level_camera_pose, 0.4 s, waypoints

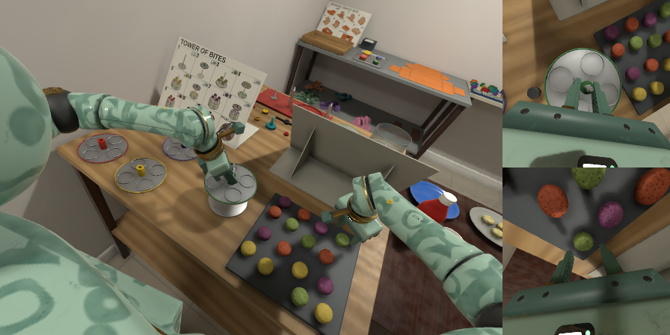R 366 545 335, 23 97 11, -41 0 91, 49. L 24 487 446, 47 87 16, 31 1 -95, 21. Base. Camera 605, 11 70 71, 99 -16 0
R591636334523597511459500591049 L506622362547587516531501405021 B500500500

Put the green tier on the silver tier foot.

L506637362547587516531501405012
